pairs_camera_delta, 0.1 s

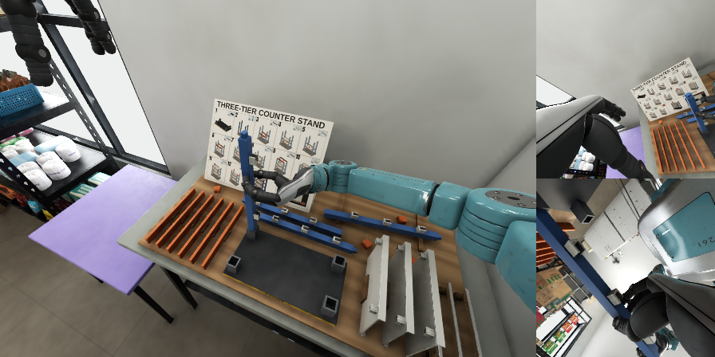R -41 -2 500, -92 -38 12, -36 65 -67, 14, tips 17 34 122, 26 63 124, 5 64 123. L -224 -143 258, 0 72 69, 1 69 -72, 96, tips 15 12 123, 21 -106 124, 4 -106 125. Base. Head 0 44. Camera 1429, 0 -72 -69

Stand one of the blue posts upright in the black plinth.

R: position x=+0 y=+4 z=+4 rotation rx=-0.1 ry=+0.0 rz=+0.0 grip=-14 thumb thumb_x=+1 thumb_y=+22 thumb_z=-10 index index_x=-3 index_y=-11 index_z=-4 middle middle_x=+0 middle_y=-10 middle_z=-4 | L: position x=+0 y=+0 z=+0 | base forward=+0 left=+0 turn_left=+0.0
